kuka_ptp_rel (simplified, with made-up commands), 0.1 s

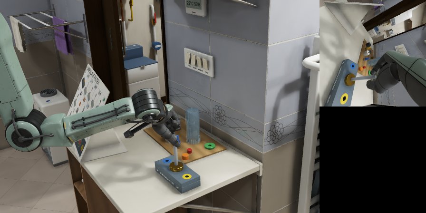R joints 29 2 103 46 -83 -102, 563 -90 156, 49 -10 -87, 36 93 10, 10, tips 19 35 149, 21 77 150, 8 52 87, -13 48 79. Torso joints 838. Base. Camera 6 -1056 753, 43 81 -39, 87 -49 -7

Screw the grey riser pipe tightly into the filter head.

PTP_REL {A1 -0.26, A2 2.28, A3 -1.95, A4 -0.31, A5 -3.76, A6 0.89}
GRIP(10.6)
